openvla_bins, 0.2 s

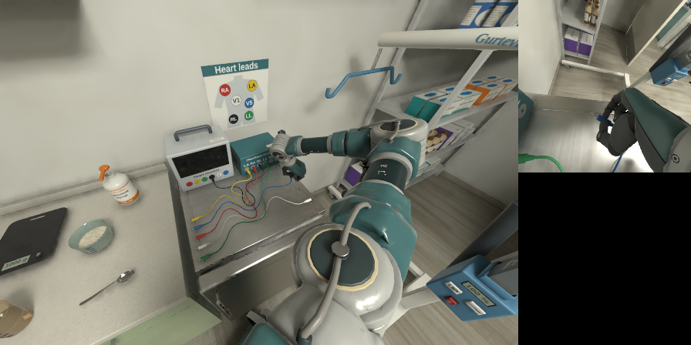R 143 17 792, -19 56 81, 98 10 17, 0, tips 18 35 106, 19 54 108, 7 45 63, -10 42 56, -22 42 51. Base. Head -53 44. Camera 1474, 0 -71 -70

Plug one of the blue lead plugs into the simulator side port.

120 124 133 126 104 119 0 128 128 128 128 128 128 128 128 128 128 128 128 128 128 128 128 128 128 128 128
